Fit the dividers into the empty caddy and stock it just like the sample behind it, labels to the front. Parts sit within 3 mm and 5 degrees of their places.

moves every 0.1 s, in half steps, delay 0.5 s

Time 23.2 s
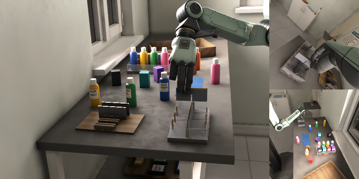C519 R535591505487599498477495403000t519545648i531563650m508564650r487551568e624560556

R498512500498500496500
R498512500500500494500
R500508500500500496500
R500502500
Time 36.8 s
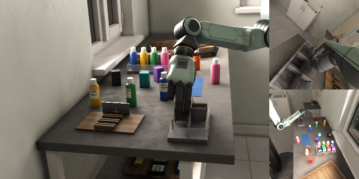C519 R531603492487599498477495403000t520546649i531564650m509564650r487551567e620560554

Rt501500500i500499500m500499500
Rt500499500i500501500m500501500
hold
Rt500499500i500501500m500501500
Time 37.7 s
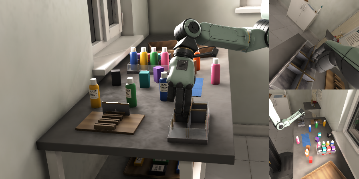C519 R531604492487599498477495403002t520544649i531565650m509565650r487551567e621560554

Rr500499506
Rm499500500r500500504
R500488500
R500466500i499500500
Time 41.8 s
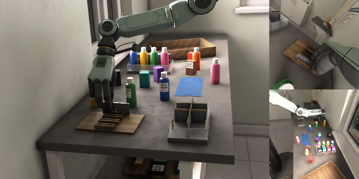C519 R470606521500600500471500404016t520539649i530573650m508574650r487548580e557525556

Rt500501500i500500499m500500499
Rt500505498i499499499m500499498r500500498
Rt501509496i499497498m500498497r500500496
Rt501508497
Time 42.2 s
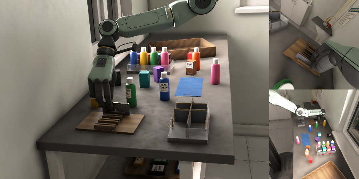C519 R470606521500600500471500404001t520546649i531566650m508566650r487548580e557525556

R500496500i499495499m500496499r500500496
R502474500r500500497
R504450498r500500497
R512438490r500501497
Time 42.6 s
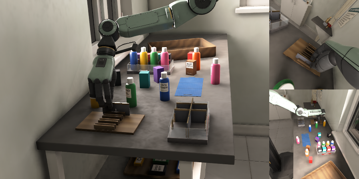C519 R470606521500600500471500404000t520547648i530566650m508566649r487548578e557525556

R525436481
R543448469r500501497
R557464458498498500500
R570480448r500501497
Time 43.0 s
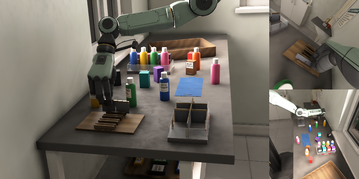C519 R471600521500600500471500404000t520547648i530565650m508565650r487548573e559528556

R578492443498498498500
R582498439496498498500
R582502439496498500500r500502499
R580502439498496500500
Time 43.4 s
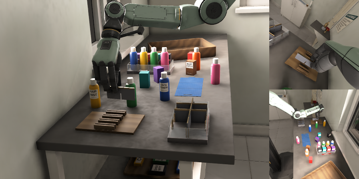C519 R480588515499600499472499404000t520547648i530565650m508565650r487550570e569537553

R580502441498496498500
R582502441496498498500
R580502441496498500500
R576500445
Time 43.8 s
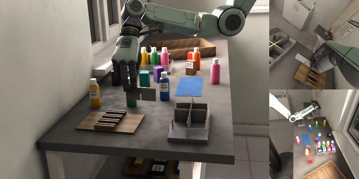C519 R498587502499600498473497404000t520547648i530565650m508565650r487551568e584547549

R570502450498498500500
R549514464
R527522479
R512518492
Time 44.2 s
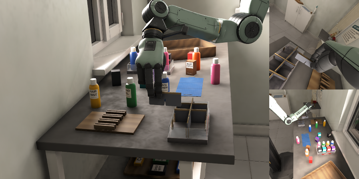C519 R516587488498600496475496403000t520547648i530565650m508565650r487552567e598553547

hold
R500500500
hold
R500500500498500498500
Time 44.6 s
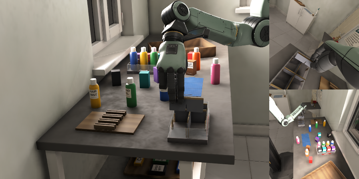C519 R527590480498600496476495403000t520547648i530565650m508565650r487552567e607556547

R500504500494500498500
R498508502492502498500
R498510502494502496500
R500512502496500494500
R498512500498500494500
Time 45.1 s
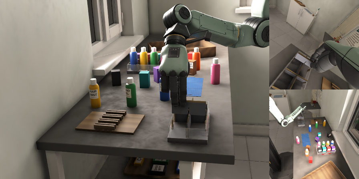C519 R528591480499600495476495403000t520547648i530565650m508565650r487552567e607556547

R498510500498500494500
hold
hold
R500500500
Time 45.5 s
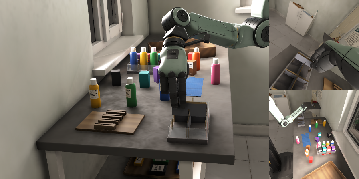C519 R528593480502600490475491404000t520547648i530565650m508565650r487552567e607556548

hold
hold
R498504500498500498500
R496508502498502496500
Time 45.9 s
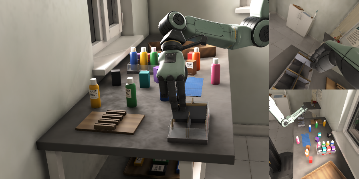C519 R528594480505599489475491404000t520547648i530565650m508565650r487552567e606556548

R496510502498502494500
R496508502498500494500
R496506502
R494506502
R498504500500500504500
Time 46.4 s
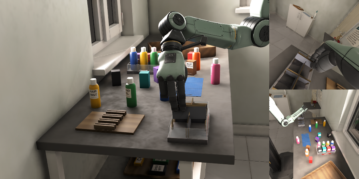C519 R527595480506599489474491404000t520547648i530565650m508565650r487552567e606556548

R502504500502500508500
R506506500504500510500
R506506500502500510500
R504508498502500508500
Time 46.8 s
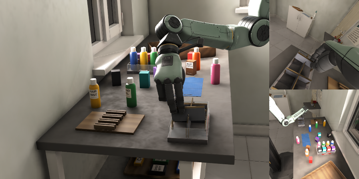C519 R527597480509599488474491404000t520547648i530565650m508565650r487552567e604555547

R504510498502500506500
R504510498
R502510500500500502500
R500510500
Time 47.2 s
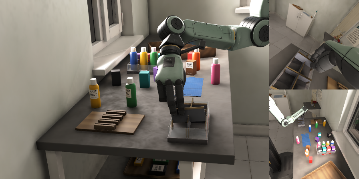C519 R527598480503599489474490404000t520547648i530565650m508565650r487552567e607557548

R500510500
R500510500
R500510500
R500508500
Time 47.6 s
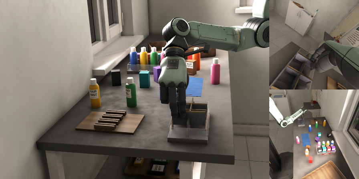C519 R528600480500599490474490404000t520547648i530565650m508565650r487552567e610557549

R500508500
hold
hold
Rt500505499i500497499
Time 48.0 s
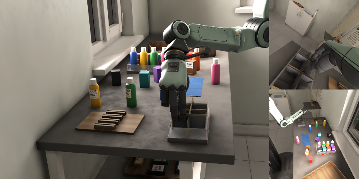C519 R528602480499599490475490404000t520547648i530565650m508565650r487552567e610557549

Rt500502499i500499499m500499499
Rt500500499i500501500m500501500
Rt500499500
Ri500501500m500501500
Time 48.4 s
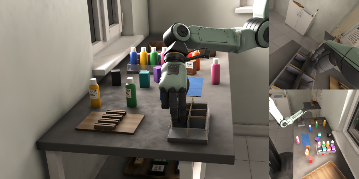C519 R528604480499599490474490404000t520547648i530565650m508565650r487552567e610557549

Rt500499500i500501500m500501500
Rt500498500i500503500m500503500
Rt500494500i500507500m500506500r500499503
Rm500506500r500498506
R500500500t500497500r500499506
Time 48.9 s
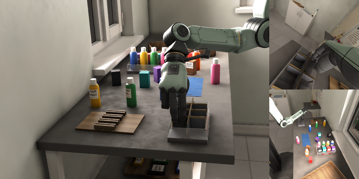C519 R528604480499599490474490404002t520545648i530566650m508566650r487552567e610557549

Rr500499507
Rr500499506
Rr500498505
hold
hold
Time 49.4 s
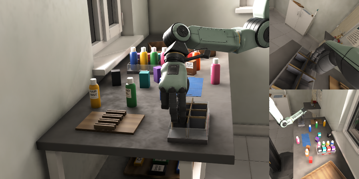C519 R528604480499599490474490404014t520540648i530573650m508572650r487550572e610557549

R500472502t500496500i500503500m500503500
R502442504500504500500t500492500i500507500m500507500
R504424514502510498500t500490500i500510500m500510500
R509422530502514498500t500489500i500511500m500511500
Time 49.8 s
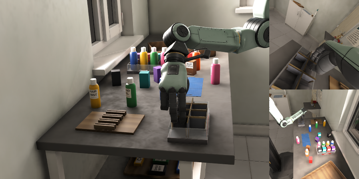C519 R528604480499599490474490404015t520540648i531573650m508573650r487549579e610557549

R514430555502516500500t500491500i500509500m500509500
R519446579502520500500
R522464603502524498500
R526482619502528498500
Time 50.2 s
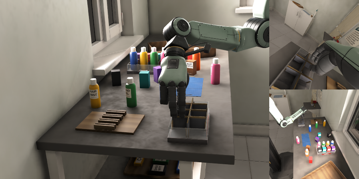C519 R528595481499599490472490404025t520534648i531578650m508578650r487548579e610557549

R530494625502530498500
R532500627502530498500
R530502627504532498500
R530502627504534498500
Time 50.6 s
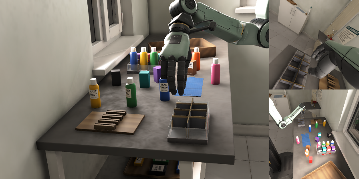C519 R531581495497600491459491409045t519524648i531589650m508589650r487548579e618559554

R530502627504534496500
R530504625504534496500
R528504621506534498500
R528502617506534498500
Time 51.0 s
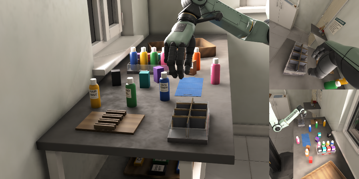C519 R537579523496600492439491421046t519524648i531589650m508589650r487548579e633561559

R526500617504534496500
R526502617504534496500
R526502619504534496500
R528502621504536496500
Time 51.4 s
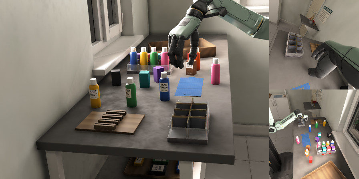C519 R543579550495600494421493440046t519524648i531589650m508589650r487548579e643560556

R528502623504536496500
R530502627502536496500
R530502629502536496500
R529502631504536496500
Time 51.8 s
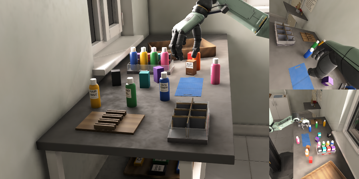C519 R549579576496600496408495462046t519524648i531589650m508589650r487548579e642560553

R527500631504536496500
R530500629502534498500
R530502629502532498500
R530502629502532496500
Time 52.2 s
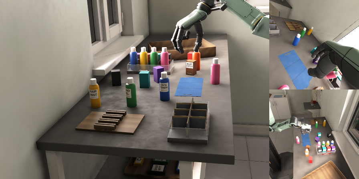C519 R555579604497600498401496489046t519524648i531589650m508589650r487548579e636561556

R530504627502530496500
R528512621502526498500
R522526603502522498500
R517542575504518498500
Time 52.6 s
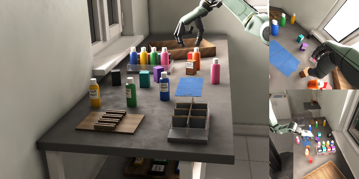C519 R562579636498600499402498518046t519524648i531589650m508589650r487548579e629560568

R510552546504516498500
R505554524502512498500
R504544512
R502522504502504500500
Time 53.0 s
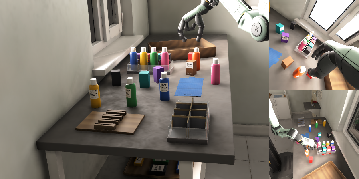C519 R567581659499600499406499535046t519524648i531589650m508589650r487548579e626558582

R502506500502502500500
hold
R500500500
R498504500
